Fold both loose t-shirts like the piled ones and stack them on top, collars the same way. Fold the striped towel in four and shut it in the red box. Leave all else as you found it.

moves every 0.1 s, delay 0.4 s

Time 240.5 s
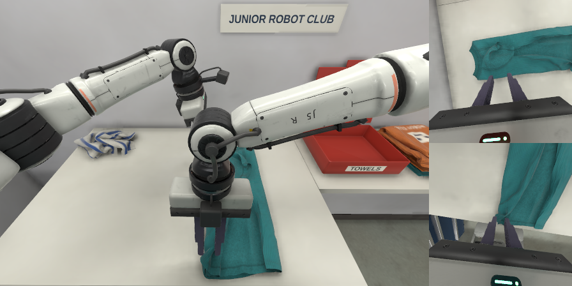C540 R496606289496598482600504499022e570516297 L496595356525597500500500400040e429541302 E500540

R521502508499500499540
R521501508499499499540
R520501508499499498540
R520502507499500498540
R521502507499500499540e514498495
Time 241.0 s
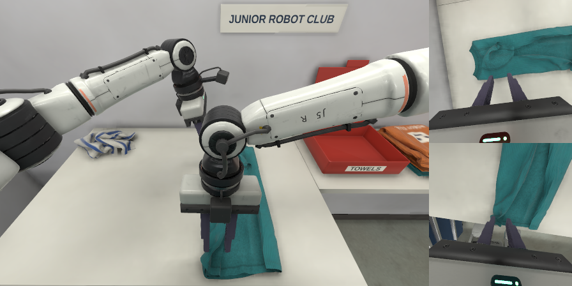C540 R501606291497598482600503499042e573517297 L496595356525597500500500400040e429541302 E500540

R520502507499500499540e512500496
R511507505499500499540e507504499
R503513502500500500539 L500501500
R500516500500500500500
R500515499
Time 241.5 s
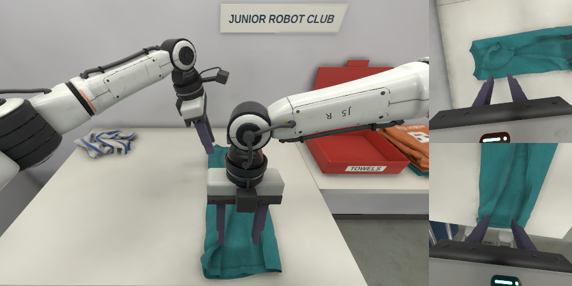C540 R513607295500598480600500500065e582517295 L496595356525597500500500400040e429541302 E500540

R500511500
R500506500
R500504500
R500504500
R500504500
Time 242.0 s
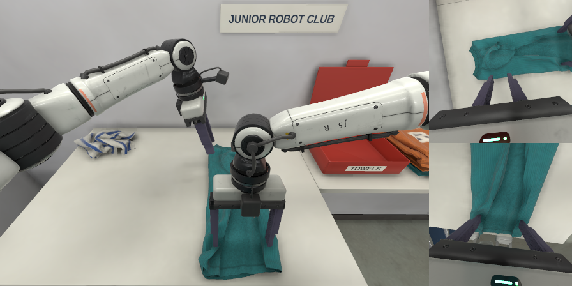C540 R515615296500598479600500500115e583522296 L496595356525597500500500400040e429541302 E500540

R500504500
R500504500
hold
hold
hold
